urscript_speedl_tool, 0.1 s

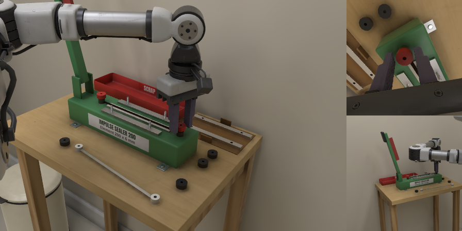R 37 397 662, 0 100 0, -78 0 -62, 31. Base. Camera 487, 2 49 87, 100 -5 0

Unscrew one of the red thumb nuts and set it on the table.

speedl(in_tool([-0.002, -0.001, 0.004, 0.01, 0.00, 2.06]), a=5)
rq_move(183)
set_base([0.000, 0.000, 0.00])
